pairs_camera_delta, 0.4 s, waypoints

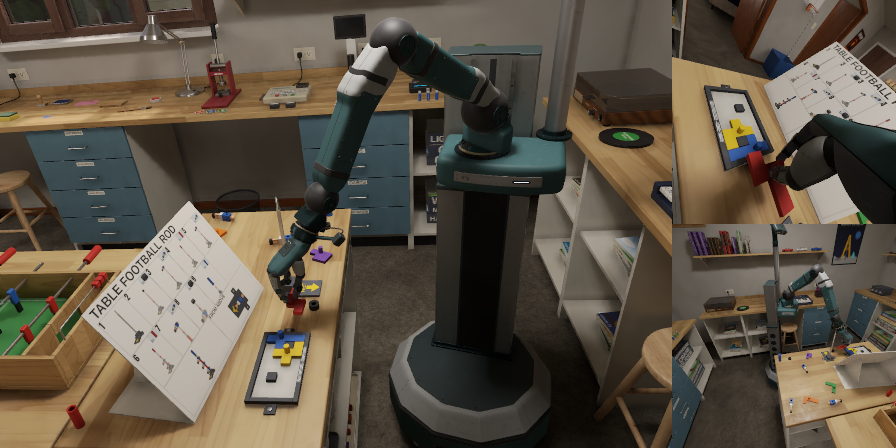R -104 163 1141, 10 87 48, -88 30 -36, 1, tips 15 36 124, 16 60 126, 7 44 66. Base. Camera 1608, -9 -86 -51

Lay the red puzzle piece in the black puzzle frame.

position x=-45 y=+73 z=-74 rotation rx=-0.5 ry=-0.7 rz=-0.3 grip=-1 thumb thumb_x=+1 thumb_y=+6 thumb_z=-2 index index_x=+1 index_y=-7 index_z=-2 middle middle_x=+0 middle_y=+0 middle_z=+0 | base forward=+0 left=+0 turn_left=+0.0
